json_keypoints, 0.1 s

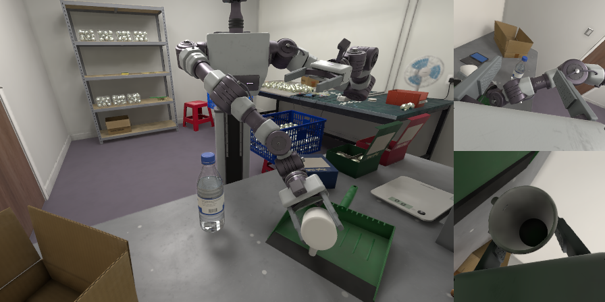R 761 89 89, 97 -3 -24, 16 81 57, 70. L 486 134 377, 43 -89 -18, -88 -46 16, 104. Camera 1099 -145 451, -91 8 -40, 10 99 -2
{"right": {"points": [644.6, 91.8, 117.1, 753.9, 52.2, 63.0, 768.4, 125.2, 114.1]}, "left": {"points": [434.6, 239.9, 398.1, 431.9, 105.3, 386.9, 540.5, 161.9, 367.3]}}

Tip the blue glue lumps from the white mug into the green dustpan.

{"right": {"points": [644.5, 91.7, 117.7, 754.7, 55.7, 66.7, 767.6, 121.2, 112.5]}, "left": {"points": [434.3, 239.6, 398.3, 431.6, 105.1, 386.9, 540.2, 161.7, 367.5]}}
